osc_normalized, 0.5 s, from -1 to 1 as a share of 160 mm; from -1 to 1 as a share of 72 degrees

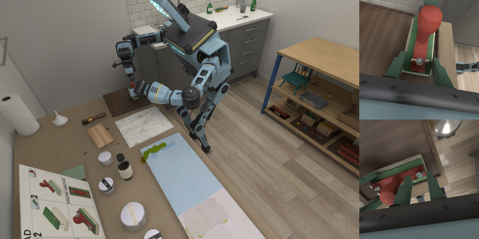R 513 -81 80, 0 0 -100, -21 -98 0, 30. L 522 24 45, -7 -76 -64, -100 9 0, 51. Base. Camera 833 1173 845, -35 -65 -68, -86 51 -4

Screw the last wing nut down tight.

[0.000, 0.000, -0.002, -0.001, 0.001, 0.831, 0.45, 0.000, 0.000, 0.000, 0.000, 0.000, 0.000, 0.25, 0.000, 0.000, 0.000]
